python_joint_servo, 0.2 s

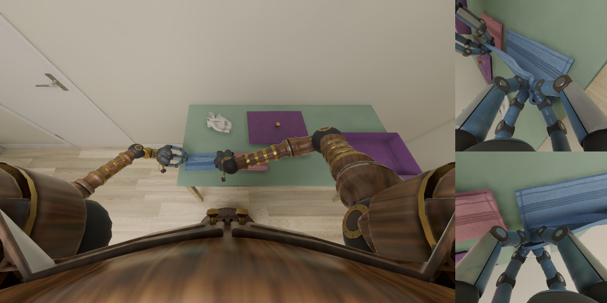R joints 29 58 -130 108 5 -68 73, 536 40 875, 55 19 -81, 58 61 54, 4, tips 0 -12 175, 11 -3 174, -2 11 175, -13 2 176. L joints 87 55 -121 89 109 -50 -42, 527 282 879, 15 -76 -64, -83 25 -49, 4, tips 0 11 176, 13 -1 177, 3 -12 176, -10 2 176. Torso joints 561. Base. Head 0 62. Camera 100 3 1787, 47 0 -88, 0 -100 0
right.servo_j([0.512, 1.008, -2.269, 1.890, 0.091, -1.189, 1.266])
right.gripper.move(0.004)
right.move_thumb(0.000, -0.012, 0.175)
right.move_index(0.011, -0.003, 0.174)
right.move_middle(-0.002, 0.011, 0.175)
right.move_ring(-0.013, 0.002, 0.176)
left.servo_j([1.524, 0.954, -2.110, 1.550, 1.909, -0.871, -0.735])
left.gripper.move(0.004)
left.move_thumb(0.000, 0.011, 0.176)
left.move_index(0.013, -0.001, 0.177)
left.move_middle(0.003, -0.012, 0.176)
left.move_ring(-0.010, 0.002, 0.176)
torso.move(0.561)
base.move(0.000, 0.000, 0.000)
head.move(0.000, 1.083)

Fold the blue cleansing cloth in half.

right.servo_j([0.514, 1.035, -2.245, 1.894, 0.141, -1.162, 1.245])
right.gripper.move(0.000)
right.move_thumb(0.000, -0.001, 0.167)
right.move_index(-0.008, 0.000, 0.161)
right.move_middle(0.000, -0.010, 0.161)
right.move_ring(0.010, 0.000, 0.161)
left.servo_j([1.500, 0.965, -2.090, 1.551, 1.920, -0.860, -0.659])
left.gripper.move(0.000)
left.move_thumb(0.000, -0.001, 0.167)
left.move_index(-0.011, 0.000, 0.161)
left.move_middle(0.000, 0.012, 0.160)
left.move_ring(0.011, 0.000, 0.161)
head.move(0.002, 1.083)
